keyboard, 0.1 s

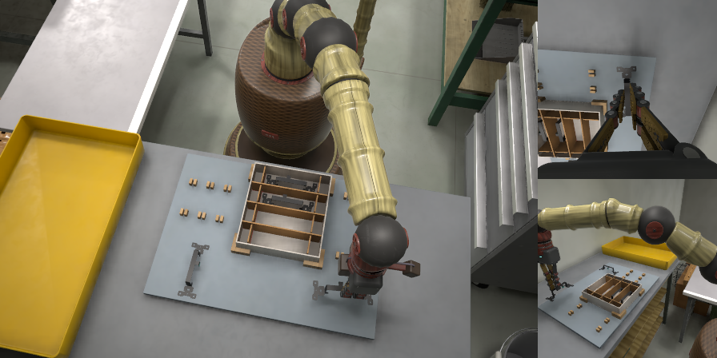R 178 994 268, 0 100 0, -9 0 -100, 10. Base. Camera 1935, 0 88 47, 100 0 0

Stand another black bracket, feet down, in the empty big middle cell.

> a11 r5 w16 e1 x10
